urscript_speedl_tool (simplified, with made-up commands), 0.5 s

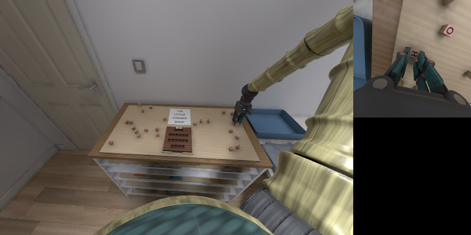R 427 567 617, 0 100 -1, -100 0 6, 19. Head -22 41. Camera 620, 0 66 75, 100 0 0

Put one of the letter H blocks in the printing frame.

speedl(in_tool([0.041, 0.164, -0.088, -0.01, -0.01, 0.66]), a=5)
rq_move(255)
set_head([0.00, 0.00])
